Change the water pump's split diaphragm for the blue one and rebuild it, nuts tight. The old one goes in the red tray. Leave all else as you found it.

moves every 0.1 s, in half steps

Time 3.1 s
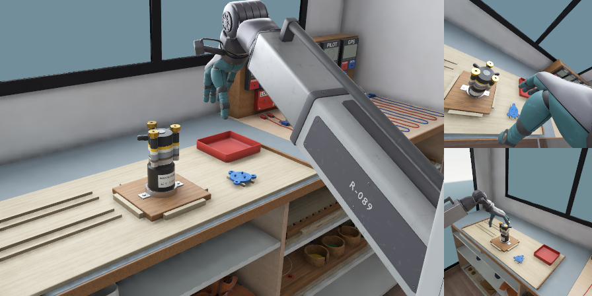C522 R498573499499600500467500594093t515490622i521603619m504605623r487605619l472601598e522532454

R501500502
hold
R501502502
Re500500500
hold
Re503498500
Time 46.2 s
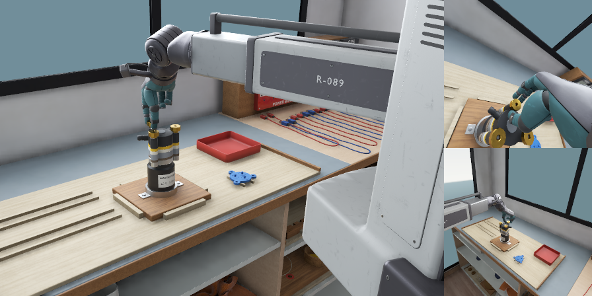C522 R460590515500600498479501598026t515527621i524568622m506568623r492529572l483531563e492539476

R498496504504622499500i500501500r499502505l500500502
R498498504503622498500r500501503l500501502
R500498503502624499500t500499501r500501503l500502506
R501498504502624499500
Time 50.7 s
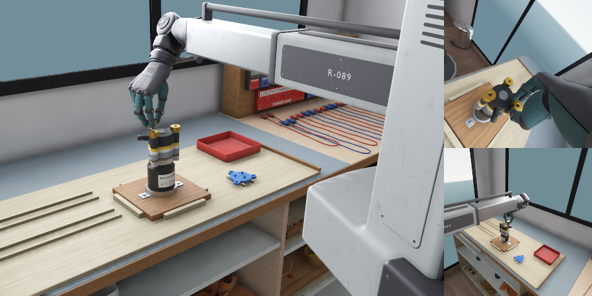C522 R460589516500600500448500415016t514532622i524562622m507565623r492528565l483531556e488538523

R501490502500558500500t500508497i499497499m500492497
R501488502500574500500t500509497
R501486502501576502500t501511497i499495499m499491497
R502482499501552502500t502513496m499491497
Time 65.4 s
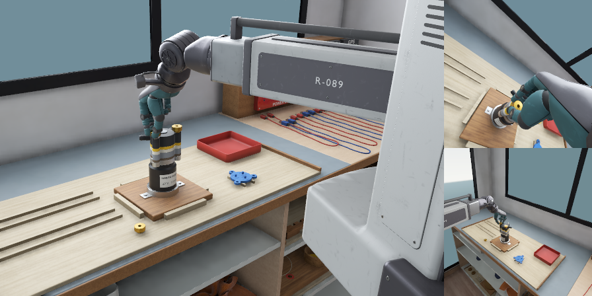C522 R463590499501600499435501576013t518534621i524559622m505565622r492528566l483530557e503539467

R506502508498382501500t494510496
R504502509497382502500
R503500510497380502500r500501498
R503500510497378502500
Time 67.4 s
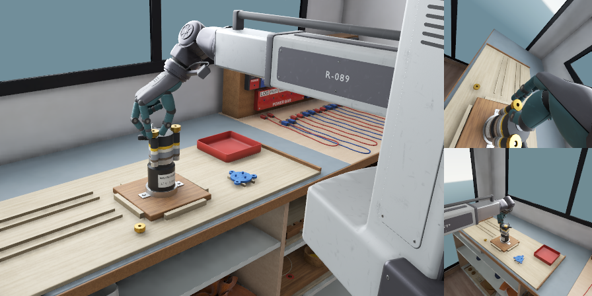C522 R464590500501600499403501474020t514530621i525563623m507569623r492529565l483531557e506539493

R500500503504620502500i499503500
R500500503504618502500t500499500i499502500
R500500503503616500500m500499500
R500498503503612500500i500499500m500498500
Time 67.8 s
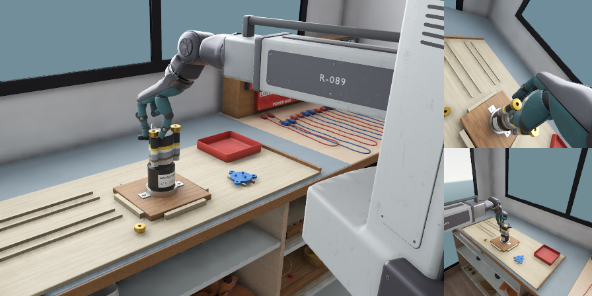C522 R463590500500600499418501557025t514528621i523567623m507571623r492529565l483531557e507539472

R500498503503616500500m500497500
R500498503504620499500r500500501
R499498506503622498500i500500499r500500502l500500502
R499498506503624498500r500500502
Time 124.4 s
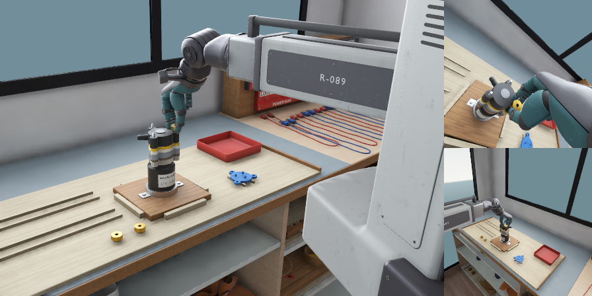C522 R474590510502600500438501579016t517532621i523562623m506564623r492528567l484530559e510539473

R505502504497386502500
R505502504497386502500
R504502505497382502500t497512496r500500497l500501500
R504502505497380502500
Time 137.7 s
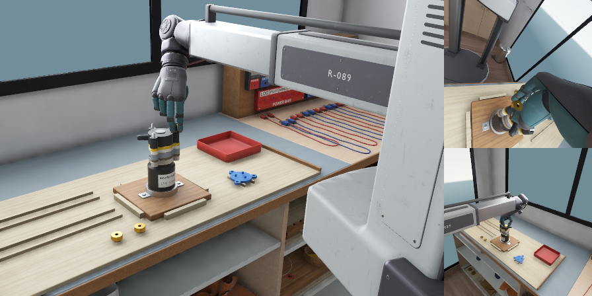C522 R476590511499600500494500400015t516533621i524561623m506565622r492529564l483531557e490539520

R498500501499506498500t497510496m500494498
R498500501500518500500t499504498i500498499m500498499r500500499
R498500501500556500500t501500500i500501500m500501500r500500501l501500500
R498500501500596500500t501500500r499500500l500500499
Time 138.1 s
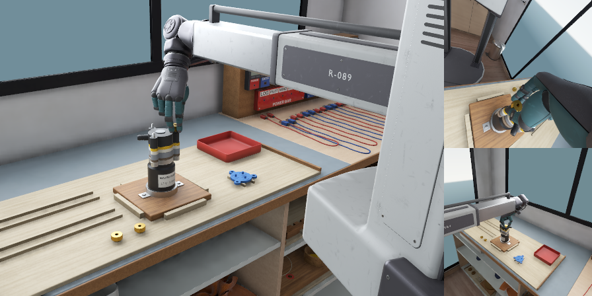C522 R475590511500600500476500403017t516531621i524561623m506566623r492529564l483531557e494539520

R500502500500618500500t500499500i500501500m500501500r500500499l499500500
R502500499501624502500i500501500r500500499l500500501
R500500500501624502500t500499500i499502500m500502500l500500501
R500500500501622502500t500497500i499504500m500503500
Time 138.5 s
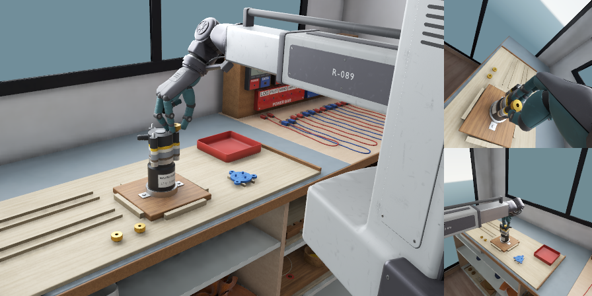C522 R475590510501600500410501456021t516529622i524563623m506567623r492529564l483531557e512539507

R501500502503622500500m500502500
R501498502504622502500r500500502l501500502
R498498501504622502500i500503500m500499500r500500503l500501505
R498498501503618500500r499501509l500500506
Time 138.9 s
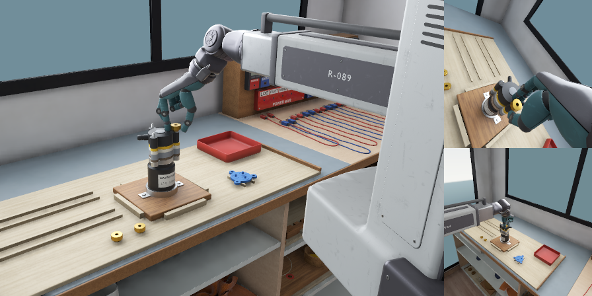C522 R475590510501600499409501542025t516527622i523566623m506569623r492529566l483531558e518539485

R498498501504614499500i500504499
R500498503504614499500i500502499r499501506l500499506
R500498503504616499500i500500499r500502505l500501506
R499498506504620499500m500501500l500502507
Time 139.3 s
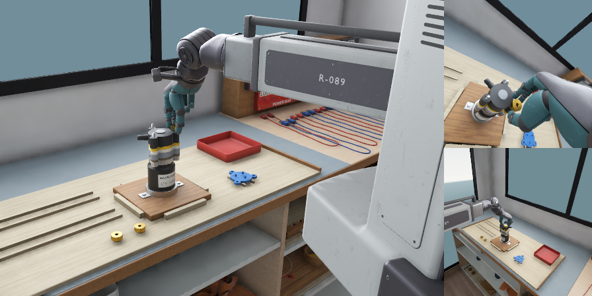C522 R475590510500600498469501595027t516527622i523569623m506568623r491530575l482530566e506539470

R499498506504622499500l500501502
R499496506503624498500t499500500r500500501l500501502
R501496504502624499500l500501502
R501498504502624499500
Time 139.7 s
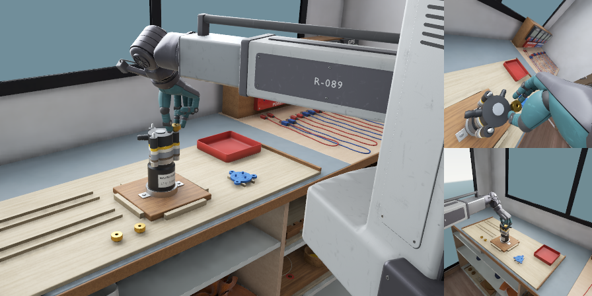C522 R474590511498600500554501584027t515527622i523569623m506569623r492531578l482532569e484539472

R502500503500624497500
R502500503498622497500l500500501
R502498503498588497500
R502496503498540497500
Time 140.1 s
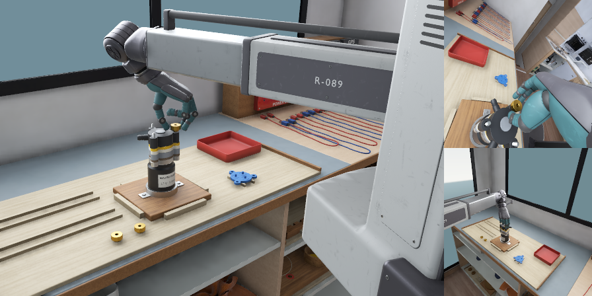C522 R474590511499600501598501519027t515527622i523569623m506569623r492531578l482532570e469539488

hold
hold
Ri500502500
Rt500504500i500498500m500497500
R501500502500498500500i500497500m500496500
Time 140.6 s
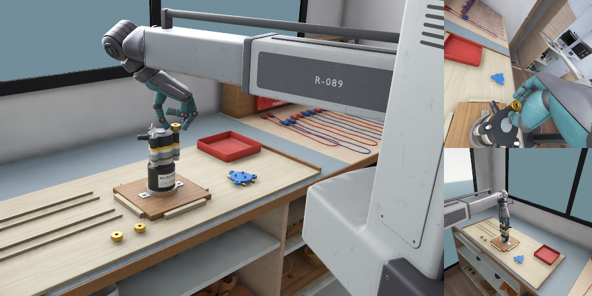C522 R475590511500600500599500515026t515527622i523569623m506569623r492531578l482532570e468539489

R501500502500496500500t500504500i500494500m500496500
R501500502500494500500t500504500i500497500m500496500
R501500502500492500500t500499500i500497500m500501500
R501500502500490500500t500501500i500501500m500499500
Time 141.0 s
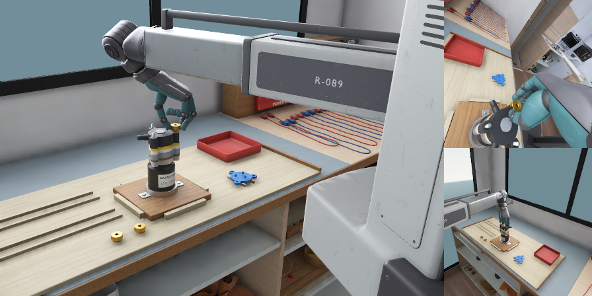C522 R475590511500600500598500520020t515530622i523564623m506566623r492531578l482532570e468539488

R501500502498480501500t501506498i500499500m500497499r500500498l501500499
R501500502498442501500t501513496i499496499m500493498r500499496l501499496
R501500502500406500500t501515495i499493499m500492497l502499496
R503500500500386500500t500512496i499495499r500499496l502499496
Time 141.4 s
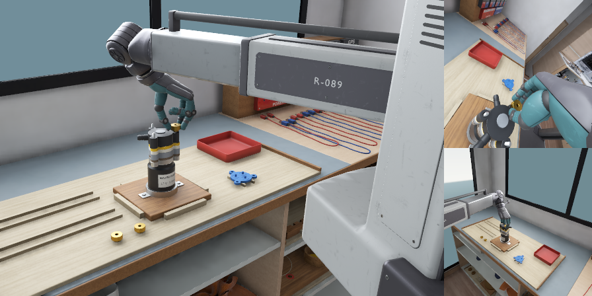C522 R474590511500600500583500556016t516532621i523562622m506565623r492530575l482531567e474539479

R503500500500382500500t500513496r500499496l502500496
R503500500500382500500r500499496l501499496
R503500500500382500500t499513495r500499496l501499496
R504500502500382500500r500499496l500499496
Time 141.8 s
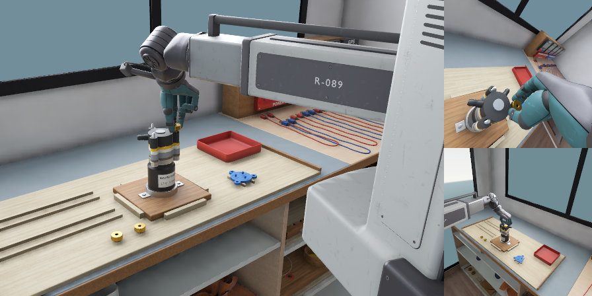C522 R474590510501600499513501599016t517532622i523562622m506564622r492529571l484530562e494539469

R504502502500380503500i500496499r500499496
R504502502500382503500r500499496l500500498
R505502504500386503500r500499496l500501498
R505502504498388501500
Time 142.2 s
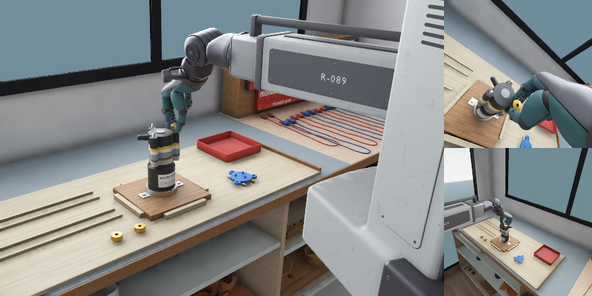C522 R474590510501600500434501575015t517532621i524562622m506564622r492528567l483530558e513539475

R505502504498386501500
R504502505497384502500t497512496r500501498
R504502505497382502500
R504502505497382502500
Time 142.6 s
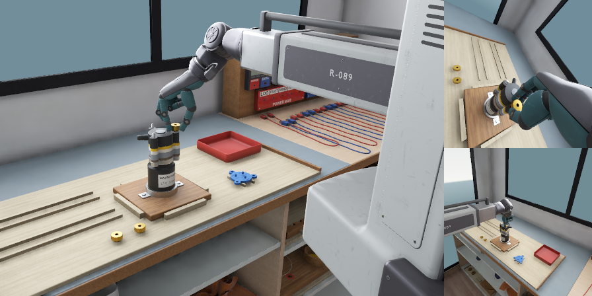C522 R475590510501600501400501502015t516533621i524562622m506564622r492528565l483531557e517539494

R504500505496382501500r499501498l501500500
R502500506497382500500
R502500506497382500500
R502500506496380498500
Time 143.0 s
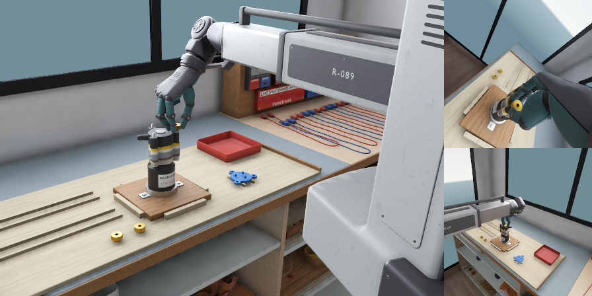C522 R475590510500600502432501426016t516533621i524562622m506565622r492529565l483531557e506539513

R500500507496384498500
R499500506496420498500
R500500503496466498500
hold
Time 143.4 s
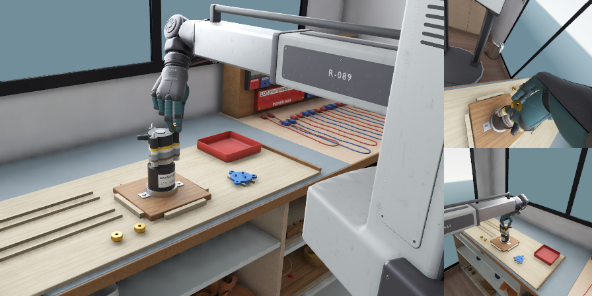C522 R475590511500600500483500401016t516533621i524562622m506565622r492529565l483531557e492539520

hold
R500500503500504500500t499507498i499497500m500496499r500500499l500500501
R501500502500514500500t500501500i500499500m500499500r500500499l500500501
R500500500500548500500t500499500i500501500m500501500r499500500l501500500
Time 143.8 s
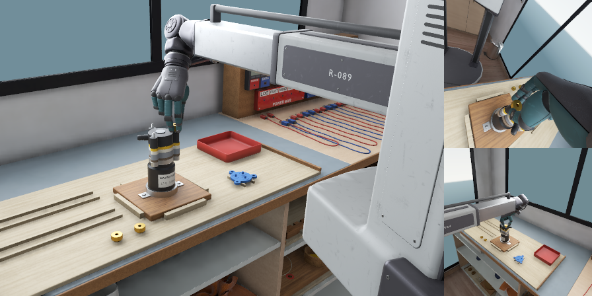C522 R475590511500600500479500402017t516532621i524563623m507565623r492529565l483531557e493539520

R500502500500582500500i500501500r499500500l501500500
R503502500501600502500t500499500i500501500m500501500r500500499
R503500500501604502500i500501500r500500499
R500500500501604502500t501499499i500502499m500502499
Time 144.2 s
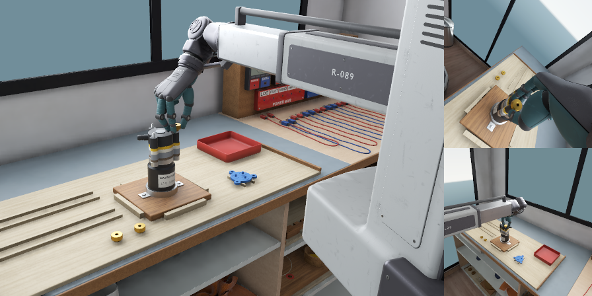C522 R475590511501600500424500435021t515530622i524565623m507567623r492529565l483531556e508539512

R500500500501604502500t501499499
R501498502501604502500m500501500
R501498502503604500500
R500500500503604500500
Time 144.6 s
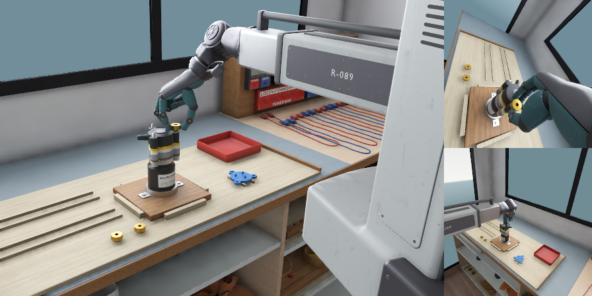C522 R475590511501600499400501505024t516529621i524566622m507568622r492529565l483531556e518539494

R500500500503604500500
R501498502504604502500t499499501r500500503l500500504
R500496503504598502500t499498501i500501501r500501507l500500509
R500496503504562502500i500502501r500501505l500500506
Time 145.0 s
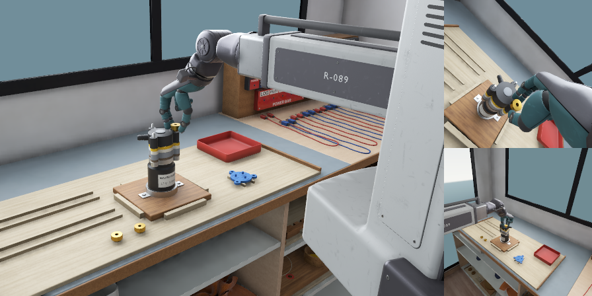C522 R475590510500600499430501571025t515528622i524567622m507568623r492529568l483531560e515539477

R500498503503524500500r500500503l500501509
Rm500501500r500501503
hold
Rt500501500i500497500m500499500r499502505l500502505
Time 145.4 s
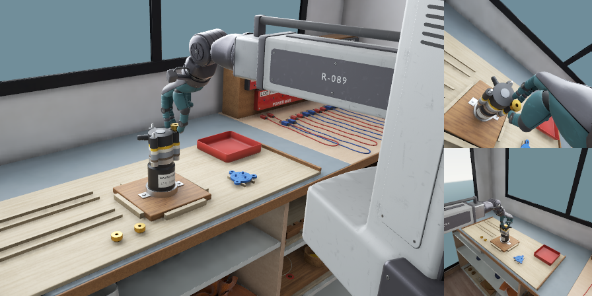C522 R475590510499600500438500578026t515527622i524568623m507569623r492530574l482531567e513539474

Rt500505500i500494500m500495500
R501500504500498500500i500494499
Rm500495500l500500501
R502500503500496500500t500502499i500499500m499500500
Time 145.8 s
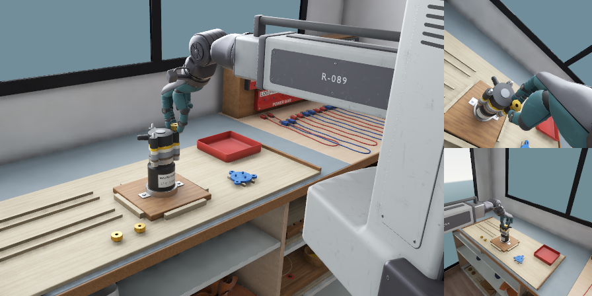C522 R474590511500600500437500577019t515529622i524562623m507564623r491532578l482532571e513539475

R501500502499494498500t500508498i499497500m500498499r500499498l501500499
R501500502499492498500t501513496i499494499m500496498r500499496l502499496
R501500504500490500500t501515495i498492498m500494497
R502500503500480500500i499493498r500499496l502499496
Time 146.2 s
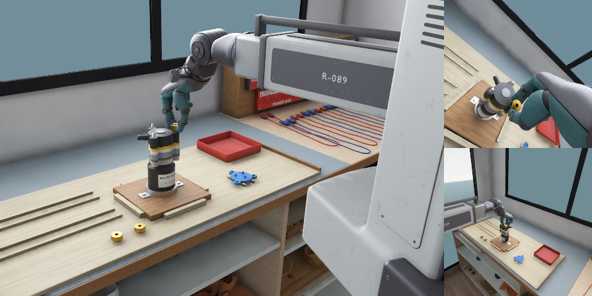C522 R474590510500600500433500574017t516530622i524562623m506563622r491531576l482531567e514539476

R502500503500450500500t500515495i499492498m499494498r500499496l502500496
R502502503498420501500r500499496l501500496
R502500503498404501500r500499496l501499496
R502500503498398501500m500494498r500499496l501499496
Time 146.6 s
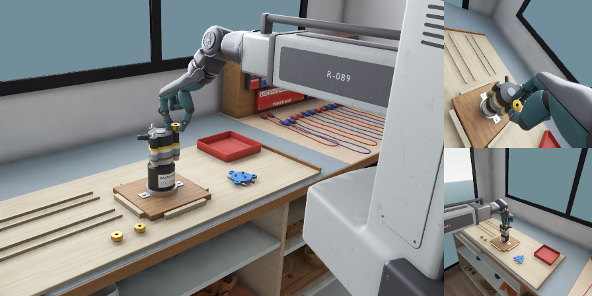C522 R475590510500600500406500533016t516531622i524562623m506563622r492530572l483531562e518539486

R502500503497398500500r500499496l501500496
R505500504497400500500r500499496
R505500504497400500500r500499496
R504498505497400500500r500500496l500501498
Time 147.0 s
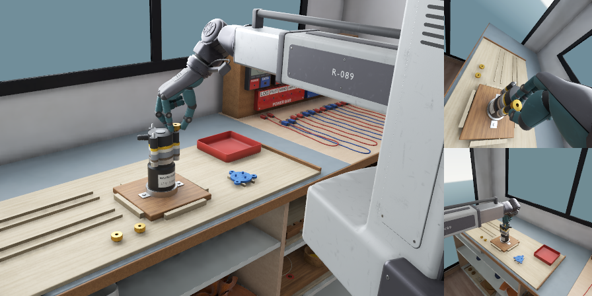C522 R475590510500600501407501462016t515531622i524562623m506563622r492528568l484531558e514539504

R504496505497398500500
R504494505497406500500
R502494503497440500500r500500497
R502496503
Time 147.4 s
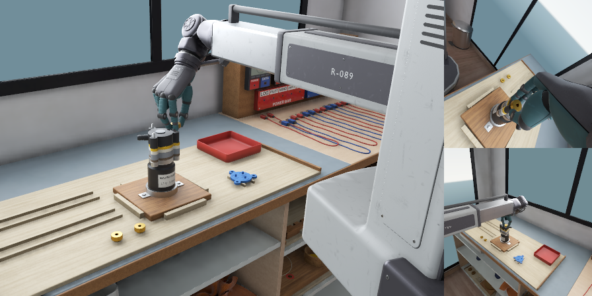C522 R475589511499600501446500416016t515531622i524562623m506564623r492529565l483531556e502538517

hold
Rt502511497
Rt502513496
Rm500492497
